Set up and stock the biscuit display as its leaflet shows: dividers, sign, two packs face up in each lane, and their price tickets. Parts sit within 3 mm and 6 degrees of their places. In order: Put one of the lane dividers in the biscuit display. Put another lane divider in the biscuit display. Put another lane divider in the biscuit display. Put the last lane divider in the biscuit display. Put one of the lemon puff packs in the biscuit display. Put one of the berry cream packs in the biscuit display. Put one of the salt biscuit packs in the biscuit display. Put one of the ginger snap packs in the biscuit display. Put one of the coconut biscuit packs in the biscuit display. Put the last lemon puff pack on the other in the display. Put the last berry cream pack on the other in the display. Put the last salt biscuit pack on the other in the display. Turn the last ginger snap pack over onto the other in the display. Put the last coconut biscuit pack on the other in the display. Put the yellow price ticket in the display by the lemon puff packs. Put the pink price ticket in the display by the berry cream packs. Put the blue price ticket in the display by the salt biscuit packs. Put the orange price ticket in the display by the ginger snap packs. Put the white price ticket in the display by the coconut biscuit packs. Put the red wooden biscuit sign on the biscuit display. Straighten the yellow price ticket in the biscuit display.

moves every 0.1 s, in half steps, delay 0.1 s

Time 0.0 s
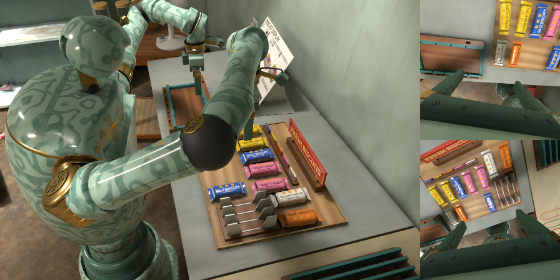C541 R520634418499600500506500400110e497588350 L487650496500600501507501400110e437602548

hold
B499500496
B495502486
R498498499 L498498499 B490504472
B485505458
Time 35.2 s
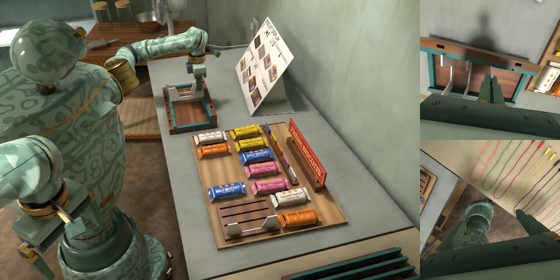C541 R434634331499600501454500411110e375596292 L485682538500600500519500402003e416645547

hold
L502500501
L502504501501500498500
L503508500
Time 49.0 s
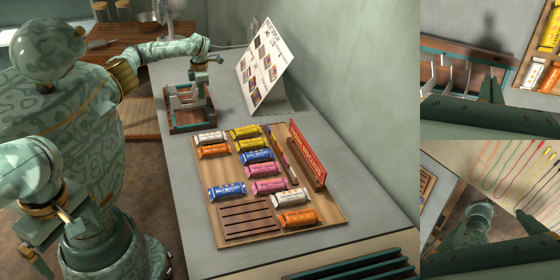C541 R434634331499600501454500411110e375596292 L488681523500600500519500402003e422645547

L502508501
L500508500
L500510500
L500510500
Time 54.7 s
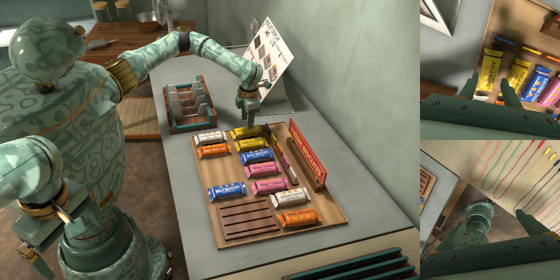C541 R434634331499600501454500411110e375595292 L531694494500600500529500404055e473624534

L499538502
L497530500e502508497
L498518499e500510497
L499510502
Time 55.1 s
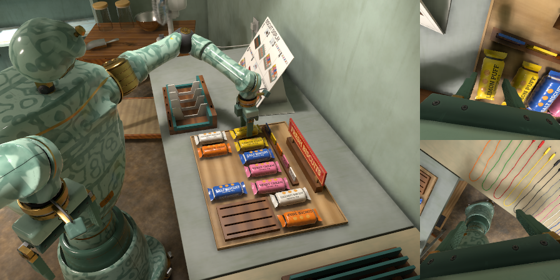C541 R434634331499600501454500411110e375596292 L531703494501600501528500404056e474625533

hold
L500498500
hold
hold
hold
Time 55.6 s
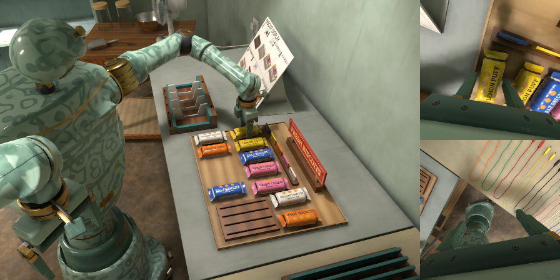C541 R434634330499600501454500411110e375595292 L531704494501600501528500404056e474626533

L500500500500500500484
hold
hold
hold
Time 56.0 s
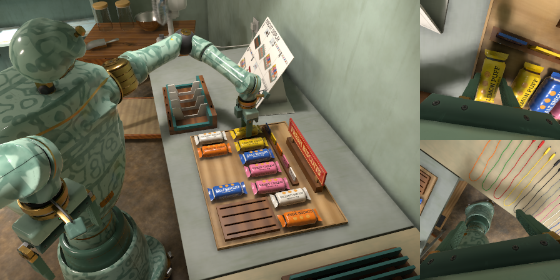C541 R434634330499600501454500411110e375595292 L531704494501600501528500404042e474626533

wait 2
L499470502
L496436502
L491412508
L483402520
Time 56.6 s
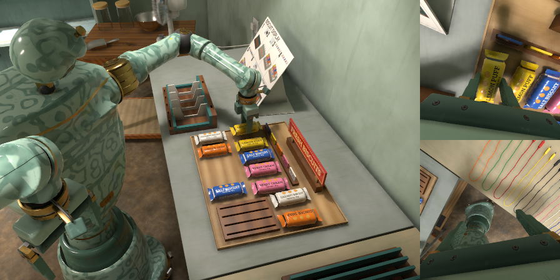C541 R434634331499600501454500411110e375596292 L531697494501600501528500404042e472626534

L464416541500502500500
L447440565502504501500
L433468580e421542536
L428488586500502503500
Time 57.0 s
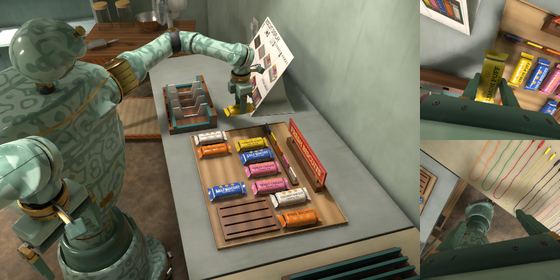C541 R434634330499600501454500411110e375596292 L524680502501600500526500404042e462629541

L425498587499504502500
L427500588e406542519
L427500588502502501500e412536511
L427500588e414530505
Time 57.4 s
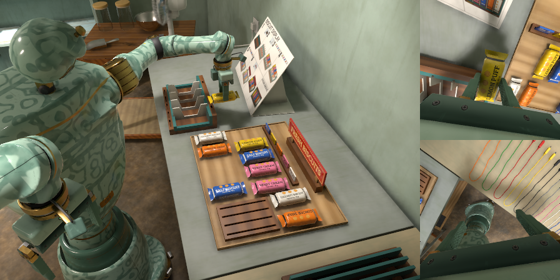C541 R434634331499600501454500411110e375596292 L508679521501600500524499403042e441639547

L427500588502502501500e417522501
L426500589502504501500e418508499
L426500589e424504495
L427498588502502501500e430498493
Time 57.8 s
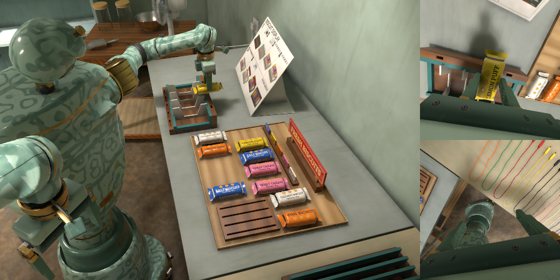C541 R434634331499600501454500411110e375596292 L492679540501600500522499403042e423644547

L426498589502504501500e434496491
L427500588e444502488
L431504583502502501500e454504488
L435508577502502501500e461504488
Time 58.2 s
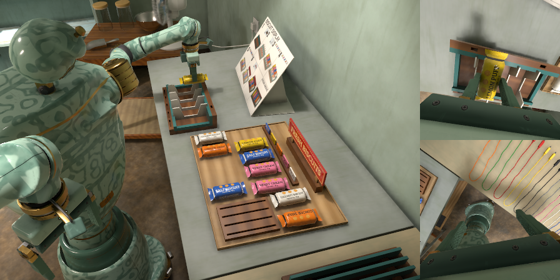C541 R434634331499600501454500411110e375595292 L477679558501600500520499402042e408645545

L450514560
L468518539
L483512520
hold
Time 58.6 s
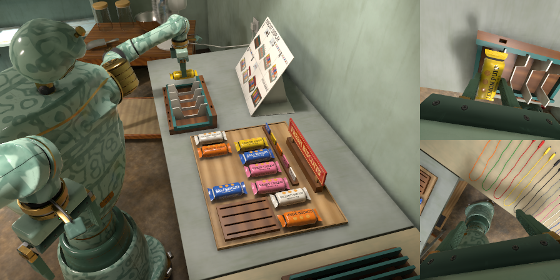C541 R434634331499600501454500411110e375596292 L466682571500600500519500402042e402647543

hold
L500500500
hold
L500508500
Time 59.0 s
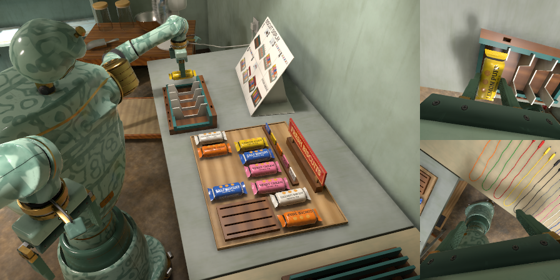C541 R434634331499600501454500411110e375596292 L465682572500600500519500402042e402648543

L498518499
L498534499e501534488
L500548500e506546485
L500554500e505538486
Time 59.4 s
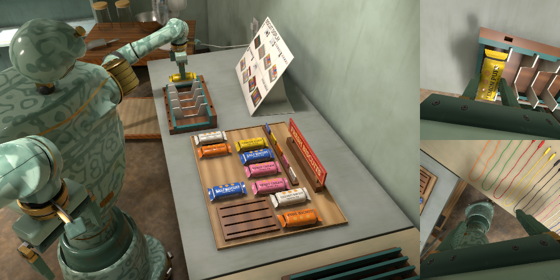C541 R434634331499600501454500411110e375595292 L465687572500600500519500402042e402652541

L500552500e497526488
L500538500e490498497
L499526502e486478505
L499518502e492484504
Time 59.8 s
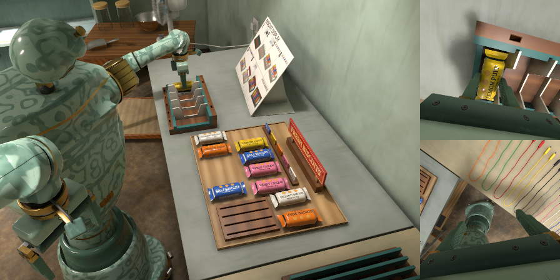C541 R434634331499600501454500411110e375596292 L465698572500600500519500402042e402657539

L500512500e496498499
Le496498499
L497500500500502500497
hold
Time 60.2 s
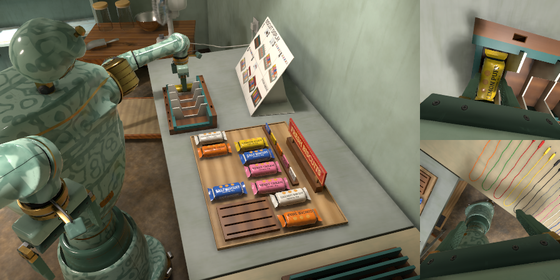C541 R434634330499600501454500411110e375596292 L465700572500600500519500402042e401654540

hold
L500500500
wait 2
L500500500500500500508
hold
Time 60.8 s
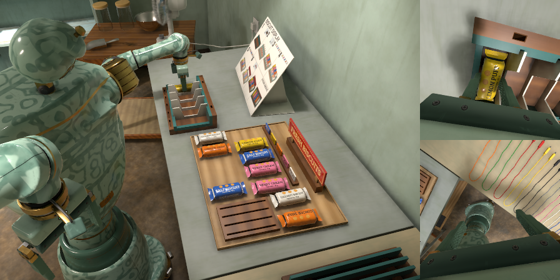C541 R434634331499600501454500411110e375596292 L465700572500600500518500402042e401654540

hold
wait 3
L500484500
L500458500
L502432494e495456514
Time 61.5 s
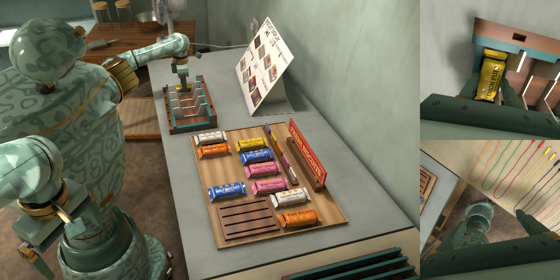C541 R434634331499600501454500411110e375596292 L465699572500600500518500402049e401653540

Re500500500 L505414486e497440518
L518422463e498434516
L535450434e508452513
L545478414499502502500e520468513
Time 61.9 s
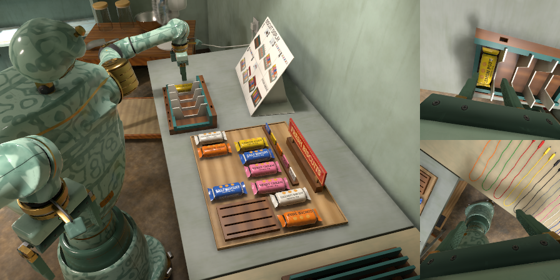C541 R434634331499600501454500411110e375595292 L467683568500600501519500402049e400641543

L549494407e528476513
L551502406498502499500e538482513
L549506404498502499500e543490512
L550508403497502500500e555488514
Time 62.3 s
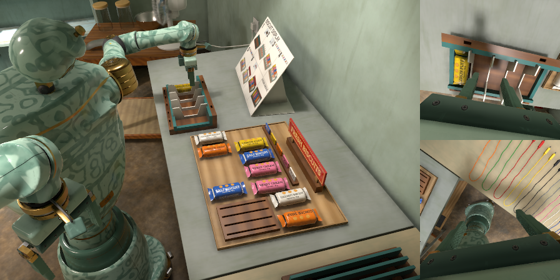C541 R434634331499600501454500411110e375595292 L477681549500600501517501402049e406635546

L549506404497502500500e566488512
L549506404498502499500e573488509
L549506404498502499500e580484507
L551506406e585486503
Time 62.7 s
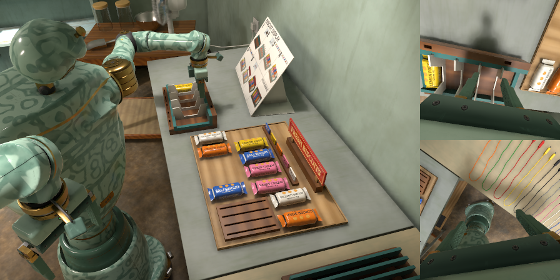C541 R434634331499600501454500411110e375596292 L488682528500600501516501401049e419632549

L551506406498502499500e596488495
L550506403498504499500e598490489
L549506404e603492479
L551506406500502500500
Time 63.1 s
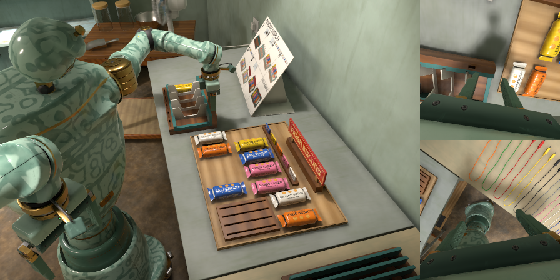C541 R434634331499600501454500411110e375595292 L499683508500600501514501401049e440629548

L551504406
L549504404498502499500
L552504404
L551504406498502499500
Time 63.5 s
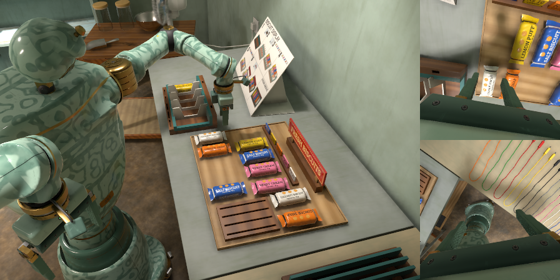C541 R434634331499600501454500411110e375595292 L510685487500600501513501401049e463627541

L551504406
L552504404498502499500
L552504404498502499500
L552504407498502499500e567492420
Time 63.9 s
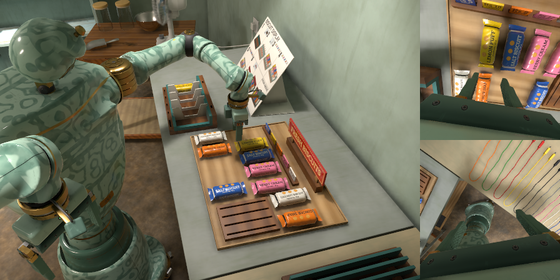C541 R434634331499600501454500411110e375595292 L522686467499600501512501401049e482626526

L552504407
L552504404500502497500
L551506406500504497500
L550508410
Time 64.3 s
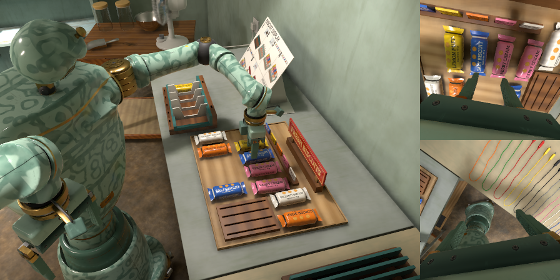C541 R434634330499600501454500411110e375596292 L533688446499600501511501401049e496625507

L545514416
L539520432
L526524455
L515520476
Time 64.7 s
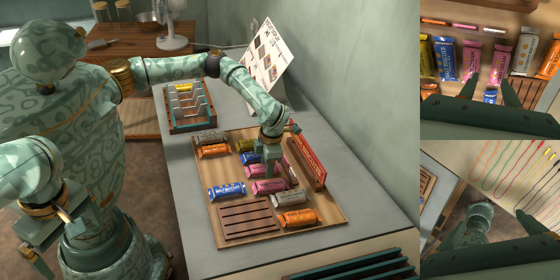C541 R434634330499600501454500411110e375596292 L542691428499600501509501400049e503627488

L506510492
hold
hold
hold
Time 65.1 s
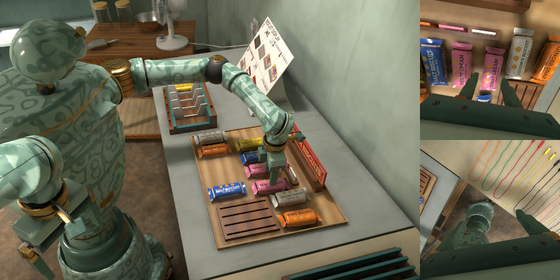C541 R434634331499600501454500411110e375596292 L544694425500600501509501400049e503629484

hold
L502498501
hold
L502498501
hold
